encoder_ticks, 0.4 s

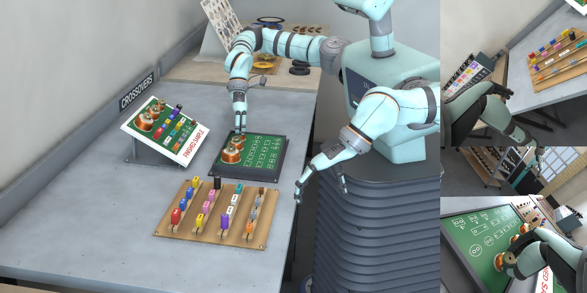R joints 87 71 -67 120 -101 59 161, 468 -97 902, 0 0 -100, 32 95 0, 19, tips 12 21 104, 18 54 105, 3 53 105. L joints 75 121 -62 111 119 -56 30, 475 470 994, 0 0 -100, -100 1 0, 81, tips 13 10 103, 18 -89 104, 3 -90 105. Torso joints 157. Base. Camera 932 1358 1538, -24 -88 -41, -97 26 1
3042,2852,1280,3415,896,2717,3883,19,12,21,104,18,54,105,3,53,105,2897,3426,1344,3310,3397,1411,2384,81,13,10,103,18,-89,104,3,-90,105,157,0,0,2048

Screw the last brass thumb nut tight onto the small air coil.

3041,2848,1283,3402,929,2725,3820,28,12,18,104,18,59,105,3,57,105,2897,3426,1344,3310,3396,1411,2384,81,13,10,103,18,-89,104,3,-90,105,157,0,0,2048
